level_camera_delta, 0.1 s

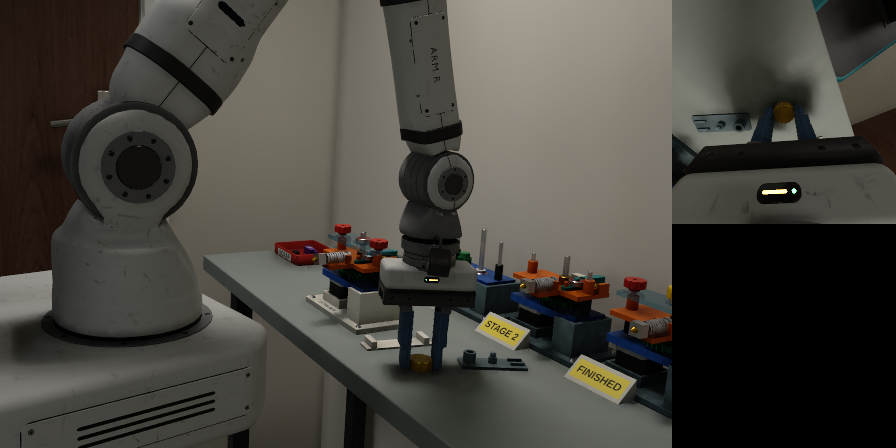R 122 335 843, -1 100 0, -100 -1 -7, 28. Base. Camera 349, 1 20 98, 100 -5 0

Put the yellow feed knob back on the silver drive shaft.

R500480501500499500472
